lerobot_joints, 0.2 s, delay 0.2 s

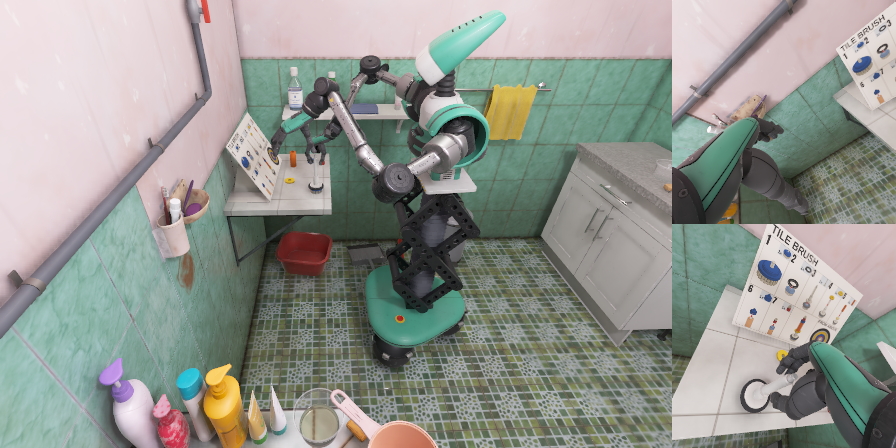R joints 115 46 -126 119 53 -70 108, 485 -165 974, 3 3 -100, 92 -38 1, 27, tips 15 26 124, 24 68 125, 6 68 125, -10 40 63, -21 39 56. L joints 74 41 -38 102 53 -104 38, 538 204 1195, 0 0 -100, -100 0 0, 96, tips 15 12 123, 21 -106 124, 4 -106 125, -13 -107 122, -28 -104 102. Torso joints 315. Base. Camera 435 1240 1660, -2 -81 -59, -100 2 1
{"right_j1.pos": 114.5, "right_j2.pos": 45.7, "right_j3.pos": -125.5, "right_j4.pos": 119.5, "right_j5.pos": 52.8, "right_j6.pos": -69.6, "right_j7.pos": 107.8, "right_grip.pos": 28, "right_thumb_x.pos": 15.4, "right_thumb_y.pos": 26.1, "right_thumb_z.pos": 124.1, "right_index_x.pos": 24.0, "right_index_y.pos": 67.8, "right_index_z.pos": 125.1, "right_middle_x.pos": 5.8, "right_middle_y.pos": 68.4, "right_middle_z.pos": 125.0, "right_ring_x.pos": -9.8, "right_ring_y.pos": 40.1, "right_ring_z.pos": 63.4, "right_little_x.pos": -21.2, "right_little_y.pos": 39.0, "right_little_z.pos": 56.5, "left_j1.pos": 73.9, "left_j2.pos": 40.9, "left_j3.pos": -38.1, "left_j4.pos": 102.5, "left_j5.pos": 52.6, "left_j6.pos": -103.6, "left_j7.pos": 38.0, "left_grip.pos": 100, "left_thumb_x.pos": 15.1, "left_thumb_y.pos": 12.0, "left_thumb_z.pos": 123.1, "left_index_x.pos": 21.1, "left_index_y.pos": -105.7, "left_index_z.pos": 124.2, "left_middle_x.pos": 4.0, "left_middle_y.pos": -106.2, "left_middle_z.pos": 125.3, "left_ring_x.pos": -12.5, "left_ring_y.pos": -106.9, "left_ring_z.pos": 121.5, "left_little_x.pos": -28.1, "left_little_y.pos": -104.4, "left_little_z.pos": 102.2, "t1.pos": 315.1, "forward.pos": 0.0, "left.pos": 0.0, "turn_left.pos": 0.0}

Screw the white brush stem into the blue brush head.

{"right_j1.pos": 115.9, "right_j2.pos": 59.7, "right_j3.pos": -128.0, "right_j4.pos": 117.7, "right_j5.pos": 63.2, "right_j6.pos": -37.7, "right_j7.pos": 49.8, "right_grip.pos": 28, "right_thumb_x.pos": 15.5, "right_thumb_y.pos": 25.8, "right_thumb_z.pos": 124.1, "right_index_x.pos": 24.1, "right_index_y.pos": 67.5, "right_index_z.pos": 125.0, "right_middle_x.pos": 5.8, "right_middle_y.pos": 69.1, "right_middle_z.pos": 125.0, "right_ring_x.pos": -9.7, "right_ring_y.pos": 40.1, "right_ring_z.pos": 65.3, "right_little_x.pos": -21.2, "right_little_y.pos": 39.1, "right_little_z.pos": 59.1, "left_j1.pos": 73.8, "left_j2.pos": 41.0, "left_j3.pos": -38.1, "left_j4.pos": 102.5, "left_j5.pos": 52.6, "left_j6.pos": -103.4, "left_j7.pos": 37.9, "left_grip.pos": 100, "left_thumb_x.pos": 15.1, "left_thumb_y.pos": 12.0, "left_thumb_z.pos": 123.1, "left_index_x.pos": 21.1, "left_index_y.pos": -105.7, "left_index_z.pos": 124.2, "left_middle_x.pos": 4.0, "left_middle_y.pos": -106.2, "left_middle_z.pos": 125.3, "left_ring_x.pos": -12.5, "left_ring_y.pos": -106.9, "left_ring_z.pos": 121.5, "left_little_x.pos": -28.1, "left_little_y.pos": -104.4, "left_little_z.pos": 102.2, "t1.pos": 315.6, "forward.pos": -0.2, "left.pos": -0.2, "turn_left.pos": 0.0}
